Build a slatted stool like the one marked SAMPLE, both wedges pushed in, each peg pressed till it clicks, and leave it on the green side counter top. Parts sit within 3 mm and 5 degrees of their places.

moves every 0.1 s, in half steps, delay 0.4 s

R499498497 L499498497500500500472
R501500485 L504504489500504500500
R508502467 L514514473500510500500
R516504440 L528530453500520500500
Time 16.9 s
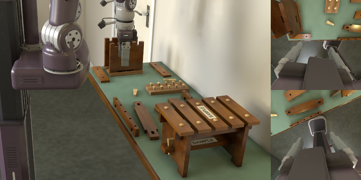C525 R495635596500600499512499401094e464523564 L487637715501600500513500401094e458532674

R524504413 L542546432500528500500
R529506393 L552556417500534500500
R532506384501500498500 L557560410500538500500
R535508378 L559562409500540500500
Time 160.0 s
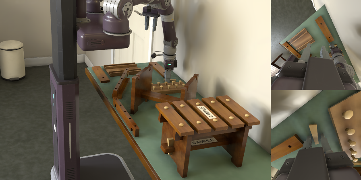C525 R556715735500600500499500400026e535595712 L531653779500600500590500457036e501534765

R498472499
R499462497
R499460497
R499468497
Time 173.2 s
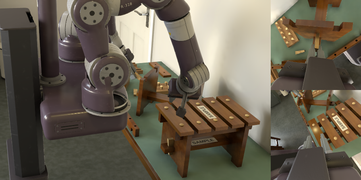C525 R541642529494569572600507502032e510543478 L509676658555584498459526413011e469566628

R501500496
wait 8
R504498500501508509504 L496498499
R509496503501518515500 L490498503
R512492507499530525500 L488498504
R515492510500538534500 L483496504502500501500
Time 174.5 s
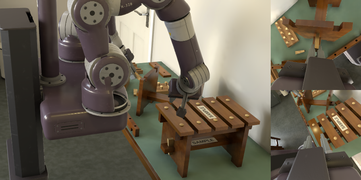C525 R541642529494569572600507502032e510543478 L509676657555584498458525413011e469566628

R519492513502544541500 L476488508
R520490514503546544500 L470478512500500500500
R521490512503548544500 L471462510496498500500
R521490512503548544500 L476444506493498502500
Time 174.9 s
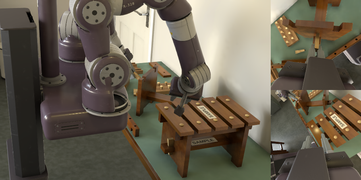C525 R543642530496568573598518489036e512542479 L507676658555584498458525413011e468567628

R520490514505546544500 L487418501489496502500
R520490514507546545500 L498396493482494504500
R521490512507546545500 L511388470474494505500
R521490512507546545500 L525396445470494506500
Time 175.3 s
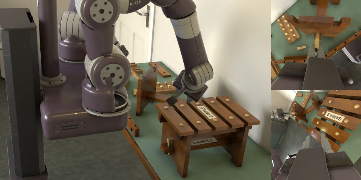C525 R547640534499567575578547459036e515541481 L501672661555584498459525412011e464563628

R521490512506546547500 L540430417470492506500
R520490514508546548500 L552464395472492507500
R522490515509544546500 L558486383474494505500
R520490514509542544500 L560492379476494506500
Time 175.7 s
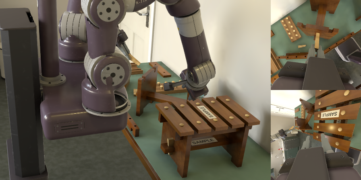C525 R552638537504564577539570440036e518540483 L501652659553584490462513408011e463549623

R517492511509538540500 L558496379476494506500
R514492507507532533500 L557496380476494506500
R509494503506522524500 L557496380476494506500
R506496502504514517500 L555496380478494507500
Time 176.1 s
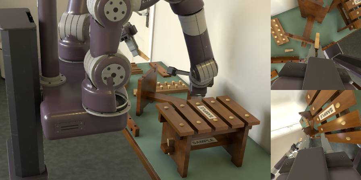C525 R557637541507562578491578438036e521540485 L511643639549584477468493406011e469539613

L555496380478494507500
L557496380478494507500
L557496382478494507500
L556496384478494507500
